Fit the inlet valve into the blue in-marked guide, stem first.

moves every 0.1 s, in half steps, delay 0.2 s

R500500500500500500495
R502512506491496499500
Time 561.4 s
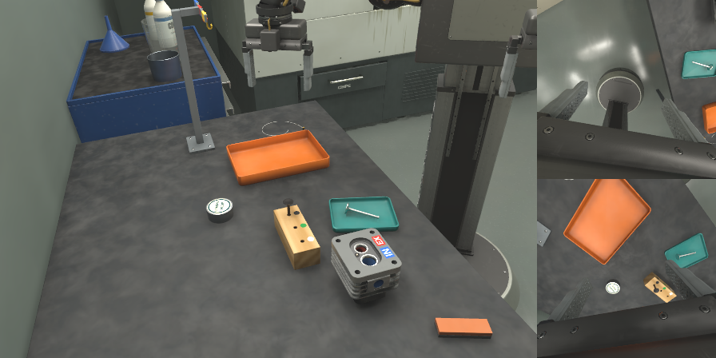C535 R498583454500600500594500466110e497495514 L605576406500600500406500534110e660479437

R506532511476490498487
R511558524454484497500
R514580533435480496500e426620668
R518576532435482496490e444630660
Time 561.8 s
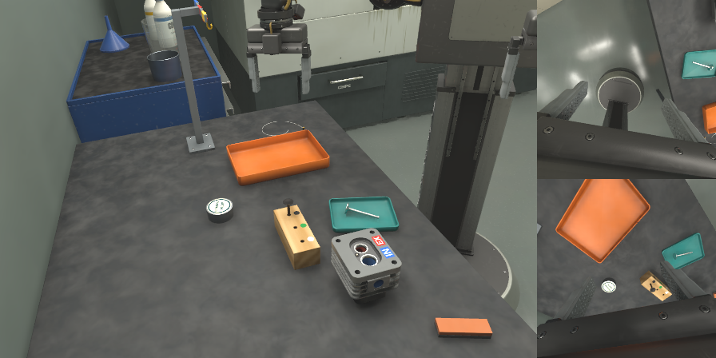C535 R499587455500599489595496470097e494498520 L605576405500600500406500534110e660479437

R517550519457488498500e470598606
R513526506475492502500e485566560
R511518500484494503500e491554541
R509516501485496501500e493558539
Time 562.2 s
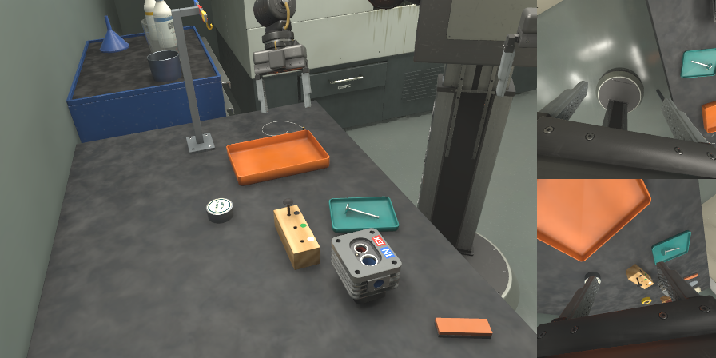C535 R502600461505589454598486484087e483520548 L604576407500600500406500534110e660479437

R503518508485496501500e493570541
R501518510485496501500e495576540
R506518506485494501500e501558532
R509518501486494503500e506520528 L502500499
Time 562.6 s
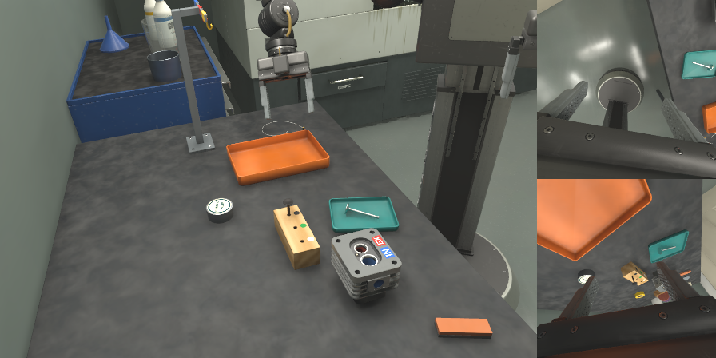C535 R503604461506584445598486489087e481533556 L605576406500600500406500534110e660479437

R511518500486494503500e509490526
R510518505485494501500e512472528
R511526507478490504485
R517544505466482512500
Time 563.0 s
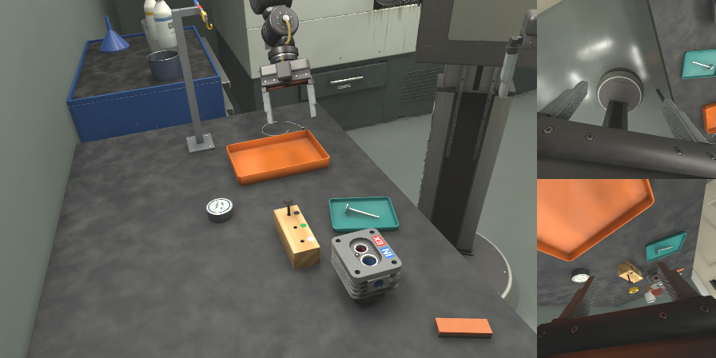C535 R505607462507578438599487495087e482539562 L605576406500600500406500534110e660479437

R523558500455478518500
R528562484461468527500
R538562451479454537481
R545548424500446540466
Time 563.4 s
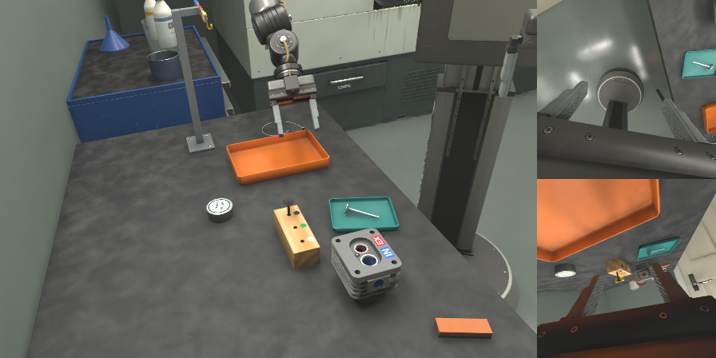C535 R509617462510562422599496510072e483538566 L605576406500600500406500534110e660479437

R538526421518452532500
R526508429528460526500e488600400
R521498433533464522497e492584369
R521496427539460520500e501568323
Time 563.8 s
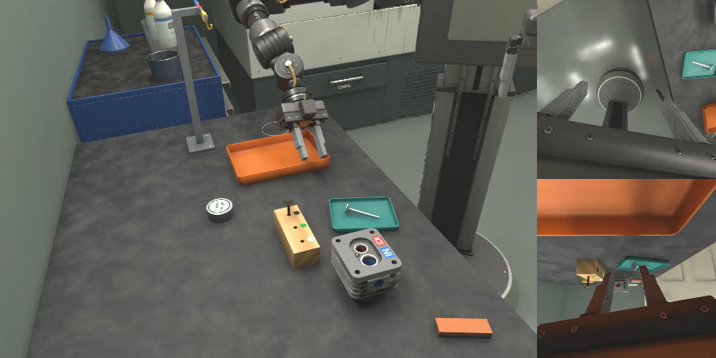C535 R516625448521567429588518543038e480559557 L605576406500600500406500534110e660479437

R522496418547454519500e517542280
R525500415550446516500e532500268
R528504418546442511500e546456284
R522512437532448508500e543432340
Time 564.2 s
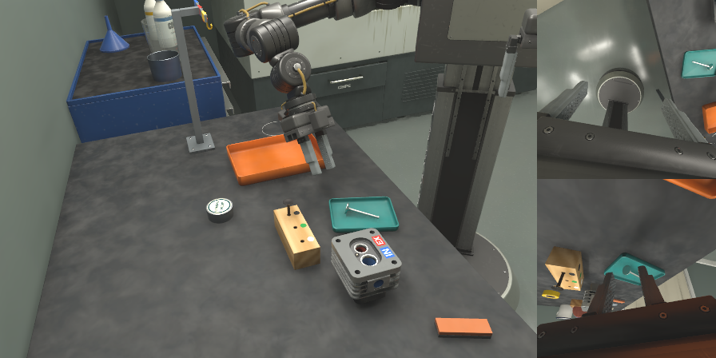C535 R520624433528586457568513572035e480574524 L605576406500600500406500534110e660479437

R516520460517458505500e534448403
R507526483503474503500e517476458
R504522494500488500500e507492485
R504514499e501496497
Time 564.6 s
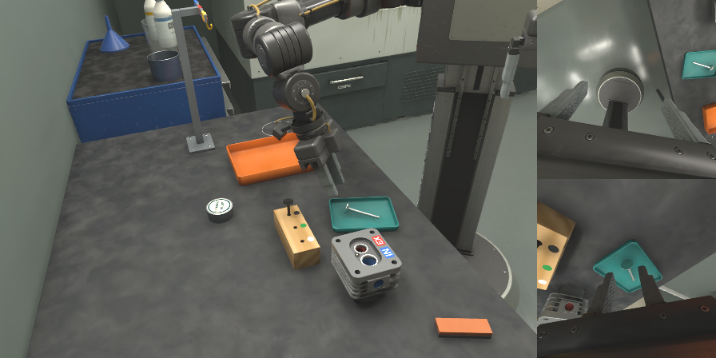C535 R525627421534593485540500592035e488564491 L605576406500600500406500534110e660479437

R502506499
R502502499
hold
hold
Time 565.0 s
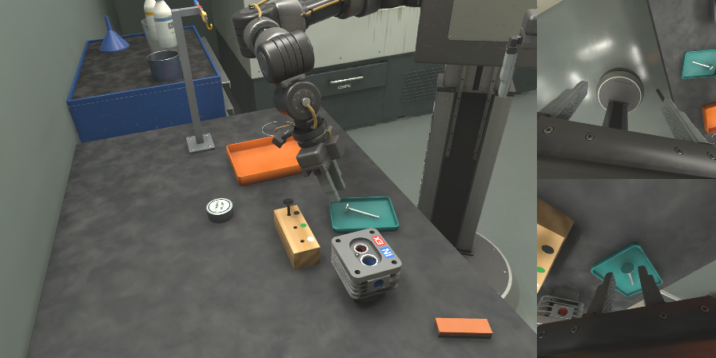C535 R525630421535593486537500593035e489563489 L605576406500600500406500534110e660479437

R504512499e501500502
R509524497e501494497
R513530495e502492495
R513530495e504496492
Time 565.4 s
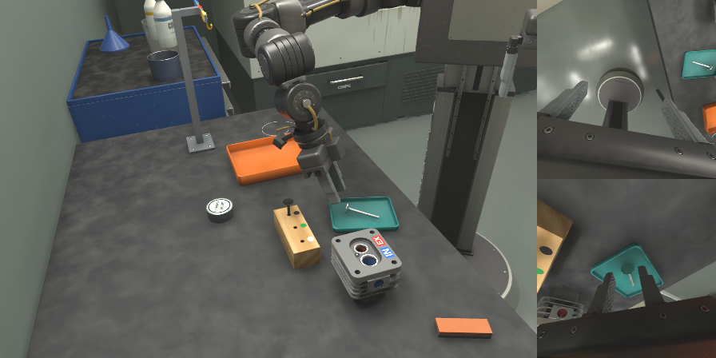C535 R526632421535593486537500593035e489563489 L605576406500600500406500534110e660479437

R511526496
R509522497
R506516498
R504510499
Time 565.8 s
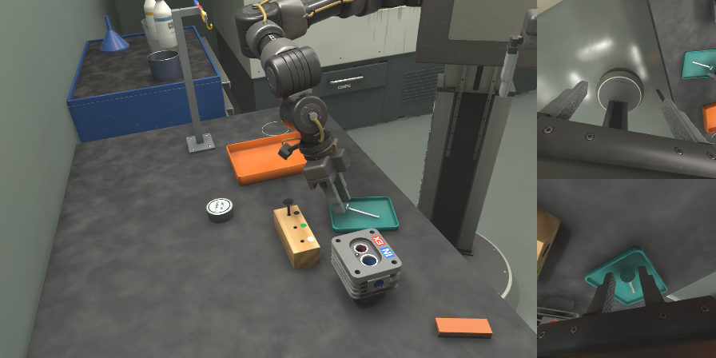C535 R528637420535593486537500593035e489562487 L605576406500600500406500534110e660479437

hold
hold
R500500500500500500494
hold
hold
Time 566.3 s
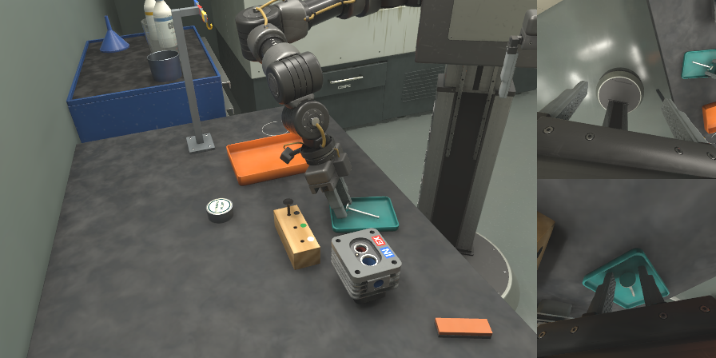C535 R529639419534593486537500593035e490564487 L605576406500600500406500534110e660479437

R500500500500500500494
hold
R502500499500500500494
hold
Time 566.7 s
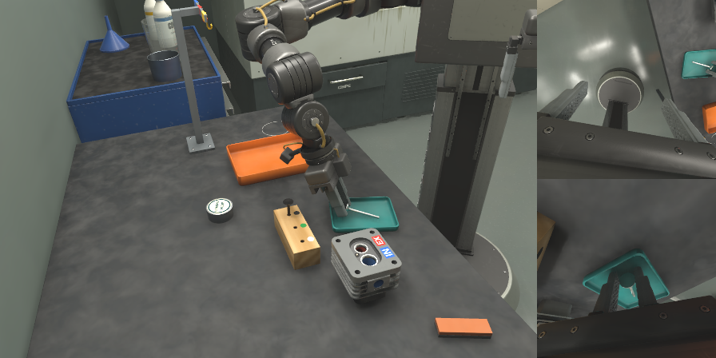C535 R529639419535593486537500593024e490564487 L605576406500600500406500534110e660479437

hold
R500500500500500500504
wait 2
R499482498496494506500
R500462494489486512500
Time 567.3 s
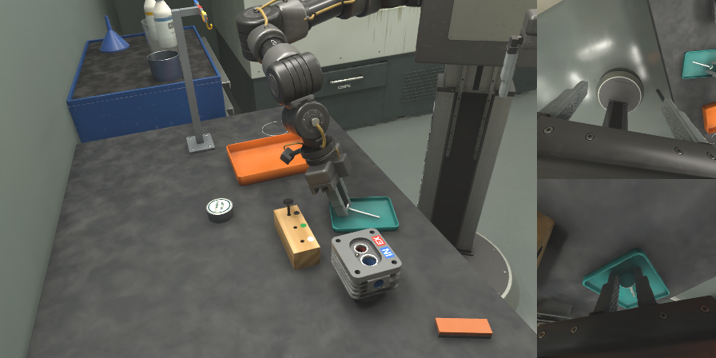C535 R529639419535593486537500593023e490564487 L605576406500600500406500534110e660479437

R498434484481476524500e496442495
R500414475476466534500e501420485
R502402457472458542500e512404474
R503400442470456547500e524408466
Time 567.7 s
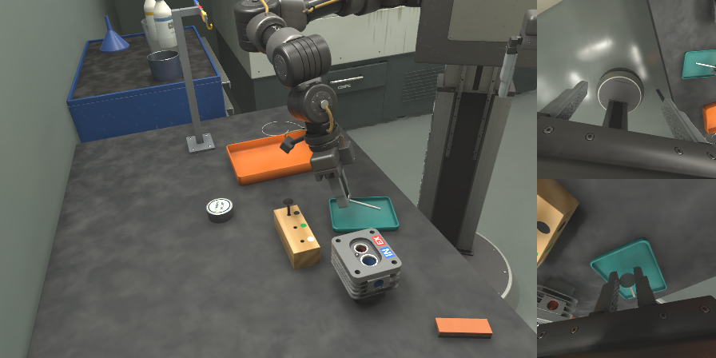C535 R528630417526595481525512596023e489559487 L605576406500600500406500534110e660479437

R500408428471454549500e534420458
R500420422471456551500e540434456
R499432413472456552500
R500442411473458554500
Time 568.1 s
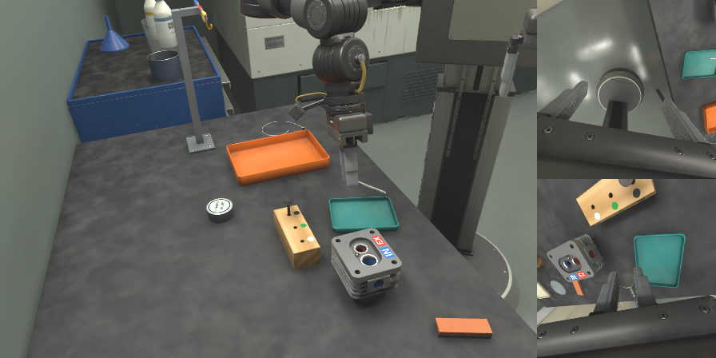C535 R529611405503594466487534593023e494541480 L605576406500600500406500534110e660479437

R502454410475458556500
R502464410476460557500
R503474412476462559500
R502486416476464559500
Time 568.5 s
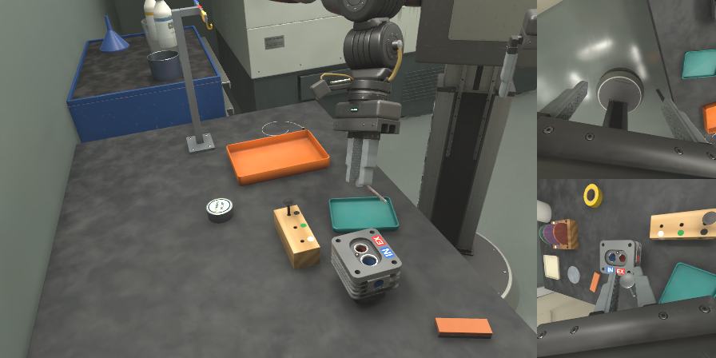C535 R529599385479582446443535574023e505531468 L605576406500600500406500534110e660479437

R502498427477466561500
R501508438480468562500
R502512457484476550500
R501514474487484536500
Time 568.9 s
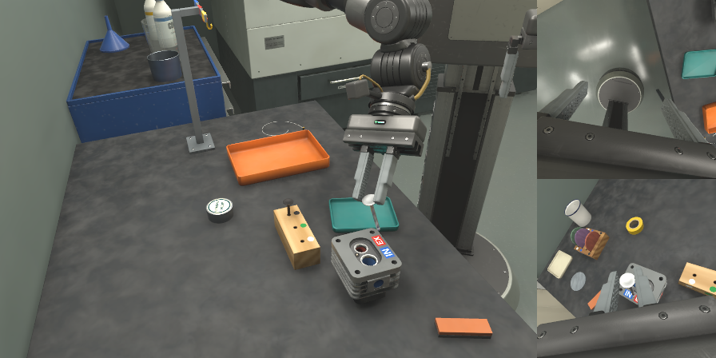C535 R529597371466563430419517555023e512532463 L605576406500600500406500534110e660479437

R500520489492492520500
R501522497496496508500
R500518500
R501512502
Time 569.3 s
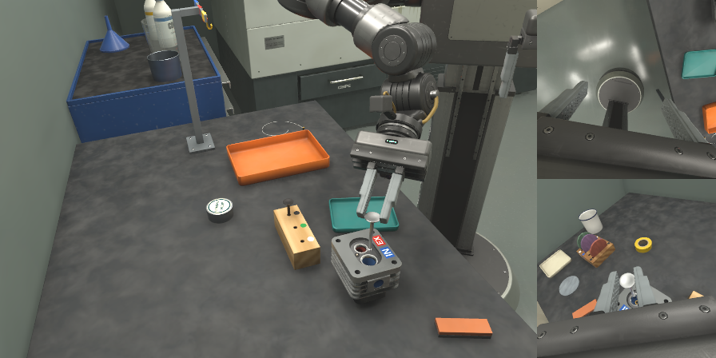C535 R529600366460549423411501546023e515536459 L605576406500600500406500534110e660479437

R501508502
hold
R500502500
hold
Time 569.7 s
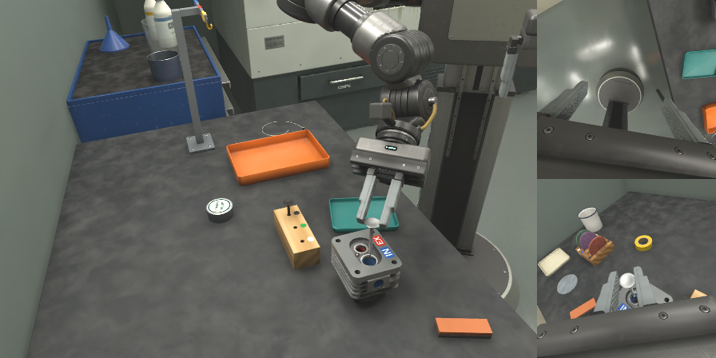C535 R529603366460549422411501546023e515538459 L605576406500600500406500534110e660479437

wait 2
R501512502
R501526502
R501532502
R500526500
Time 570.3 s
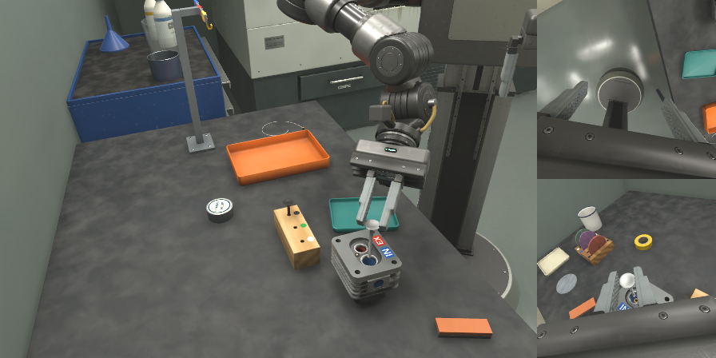C535 R529605366460549423411501546023e515538459 L605576406500600500406500534110e660479437

R500520500
R501514502
R502512499
R500510500
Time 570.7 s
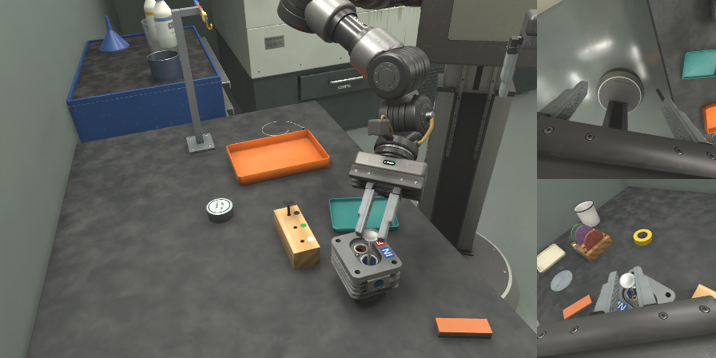C535 R529610366460549423411501546023e515542458 L605576406500600500406500534110e660479437

R500512500
R500510500
R500506500
hold
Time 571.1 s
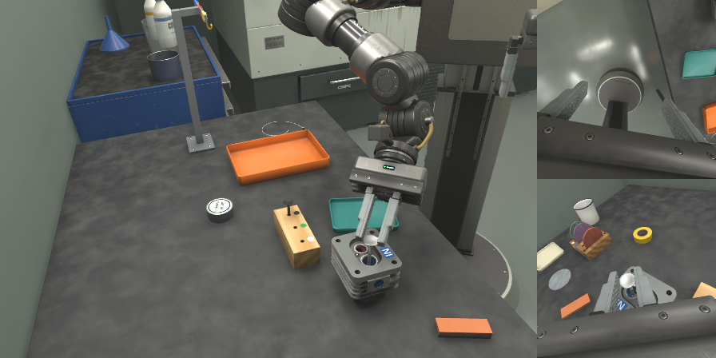C535 R529612366460549422411501546023e515543458 L605576406500600500406500534110e660479437

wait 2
R500508500
R500516500
R500522500
R500522500
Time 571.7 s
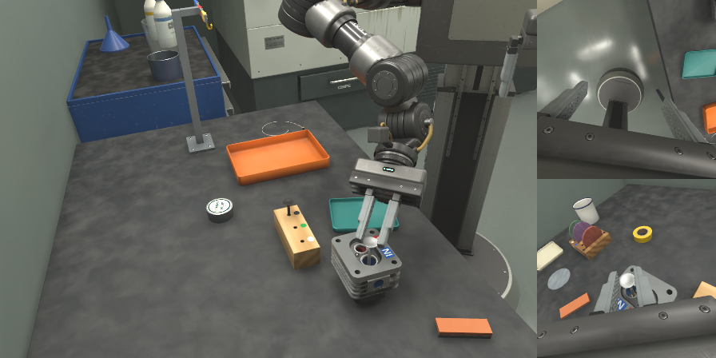C535 R529613366460549423411501546023e515544457 L605576406500600500406500534110e660479437

R500520500
R500516500
R500510500
R500506500
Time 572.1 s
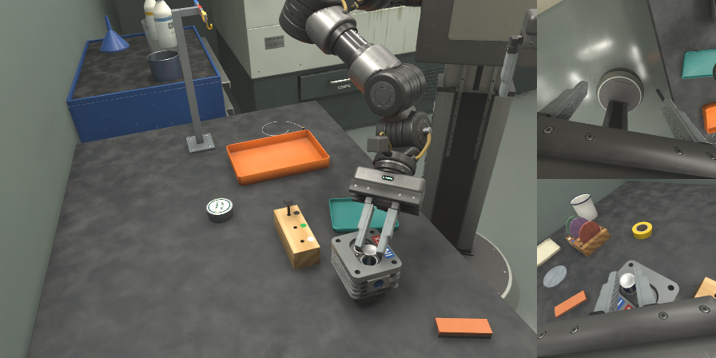C535 R529617366460549422411501546023e516547457 L605576406500600500406500534110e660479437

hold
hold
R500500500500500500511
hold
hold
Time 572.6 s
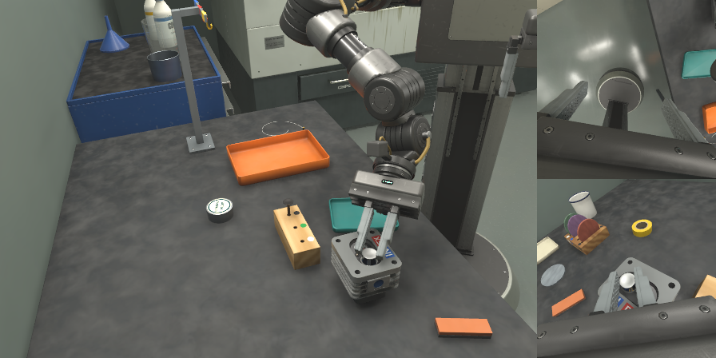C535 R529619366460549422411501546023e516547457 L605576406500600500406500534110e660479437

hold
R501498502500500500507
R502482506
R506464511500500500511
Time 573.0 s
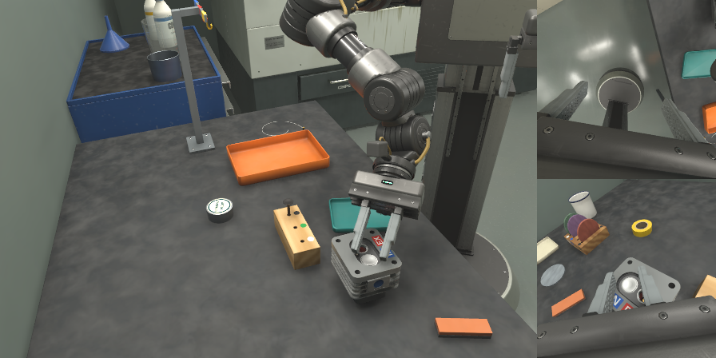C535 R529619366460549423411501546040e516547457 L605576406500600500406500534110e660479437

R514444529
R526436548500500500510e491462512
R533434563e498458507
R535440568500500500505e508458499
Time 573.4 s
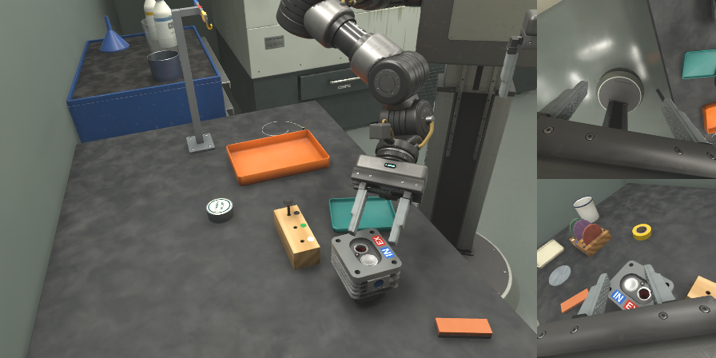C535 R531611370461549422411501546059e514544458 L605576406500600500406500534110e660479437

R532454561e521456493
R526468548e529456487
R514484527e526468489
R504494511
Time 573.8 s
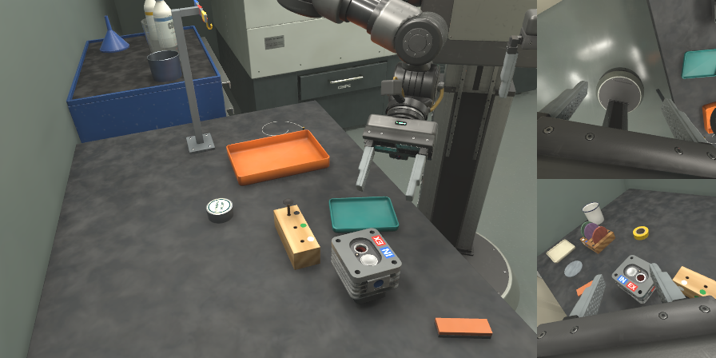C535 R538600383461549422411502545067e515536459 L605576406500600500406500534110e660479437

hold
hold
hold
hold
